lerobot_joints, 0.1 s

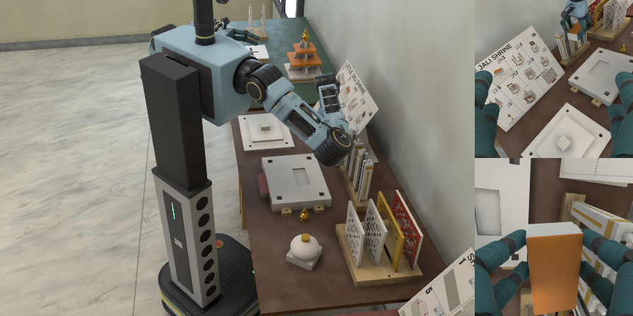R joints 5 60 -19 132 48 -98 76, 378 -292 195, 17 -10 -98, 83 -52 20, 45, tips 19 -30 130, 19 31 131, -19 31 131, -19 -31 131. L joints 2 36 14 129 -78 86 -149, 387 154 387, 18 -90 -40, -96 -7 -27, 112, tips 19 66 131, 19 -66 131, -19 -66 131, -19 66 131. Torso joints 801. Base. Camera -849 -1068 1198, 54 57 -62, 71 -71 -3
{"right_j1.pos": 5.5, "right_j2.pos": 60.1, "right_j3.pos": -19.1, "right_j4.pos": 132.2, "right_j5.pos": 48.5, "right_j6.pos": -98.0, "right_j7.pos": 75.9, "right_grip.pos": 40, "right_thumb_x.pos": 18.6, "right_thumb_y.pos": -30.4, "right_thumb_z.pos": 130.5, "right_index_x.pos": 18.6, "right_index_y.pos": 30.8, "right_index_z.pos": 130.7, "right_middle_x.pos": -18.6, "right_middle_y.pos": 30.6, "right_middle_z.pos": 130.7, "right_ring_x.pos": -18.6, "right_ring_y.pos": -30.7, "right_ring_z.pos": 131.0, "left_j1.pos": 2.2, "left_j2.pos": 35.6, "left_j3.pos": 14.2, "left_j4.pos": 129.2, "left_j5.pos": -78.4, "left_j6.pos": 86.3, "left_j7.pos": -149.3, "left_grip.pos": 100, "left_thumb_x.pos": 18.6, "left_thumb_y.pos": 66.1, "left_thumb_z.pos": 131.0, "left_index_x.pos": 18.6, "left_index_y.pos": -66.2, "left_index_z.pos": 131.0, "left_middle_x.pos": -18.6, "left_middle_y.pos": -66.2, "left_middle_z.pos": 131.0, "left_ring_x.pos": -18.6, "left_ring_y.pos": 66.2, "left_ring_z.pos": 131.0, "t1.pos": 801.1, "forward.pos": 0.0, "left.pos": 0.0, "turn_left.pos": 0.0}

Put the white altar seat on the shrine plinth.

{"right_j1.pos": 0.1, "right_j2.pos": 55.4, "right_j3.pos": -27.4, "right_j4.pos": 133.0, "right_j5.pos": 36.8, "right_j6.pos": -94.7, "right_j7.pos": 83.2, "right_grip.pos": 27, "right_thumb_x.pos": 18.7, "right_thumb_y.pos": -15.1, "right_thumb_z.pos": 127.3, "right_index_x.pos": 18.6, "right_index_y.pos": 5.8, "right_index_z.pos": 123.7, "right_middle_x.pos": -18.6, "right_middle_y.pos": 6.6, "right_middle_z.pos": 123.8, "right_ring_x.pos": -18.6, "right_ring_y.pos": -6.6, "right_ring_z.pos": 124.0, "left_j1.pos": 2.1, "left_j2.pos": 35.6, "left_j3.pos": 14.2, "left_j4.pos": 129.2, "left_j5.pos": -78.5, "left_j6.pos": 86.3, "left_j7.pos": -149.4, "left_grip.pos": 100, "left_thumb_x.pos": 18.6, "left_thumb_y.pos": 66.1, "left_thumb_z.pos": 131.0, "left_index_x.pos": 18.6, "left_index_y.pos": -66.2, "left_index_z.pos": 131.0, "left_middle_x.pos": -18.6, "left_middle_y.pos": -66.2, "left_middle_z.pos": 131.0, "left_ring_x.pos": -18.6, "left_ring_y.pos": 66.2, "left_ring_z.pos": 131.0, "t1.pos": 801.2, "forward.pos": 0.1, "left.pos": 0.0, "turn_left.pos": 0.0}
